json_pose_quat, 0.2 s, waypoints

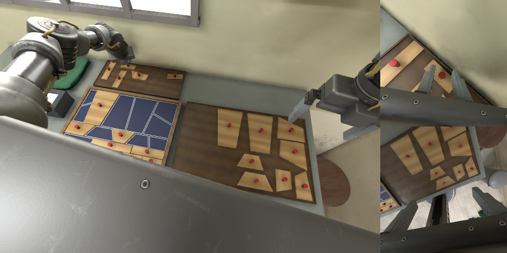R 370 -210 362, 0 0 -100, -8 -100 0, 110. L 710 565 58, 48 34 -81, 58 -81 0, 33. Base. Camera 111 19 704, 44 14 -89, 30 -96 0
{"right": {"position": [0.370, -0.210, 0.362], "rotation": [0.002, -0.999, 0.040, 0.000], "gripper": 0.110}, "left": {"position": [0.710, 0.565, 0.058], "rotation": [0.095, -0.905, -0.291, -0.295], "gripper": 0.033}, "base": [0.000, 0.000, 0.000]}

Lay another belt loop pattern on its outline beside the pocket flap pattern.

{"right": {"position": [0.370, -0.210, 0.361]}, "left": {"position": [0.709, 0.565, 0.054], "rotation": [0.095, -0.905, -0.290, -0.295]}}
